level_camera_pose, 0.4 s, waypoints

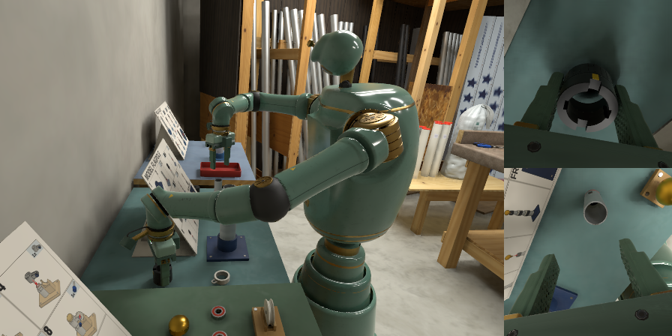R -98 376 1099, 1 100 0, 65 -1 76, 62. L -203 551 664, 0 100 0, -50 0 87, 48. Base. Camera 575, 2 33 94, 100 -7 0
R475594525501600500565499576062 L449638416500600500450500587048 B500500500

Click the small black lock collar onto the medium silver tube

R475594525500600501565499576061 L450619417500600500471500596038
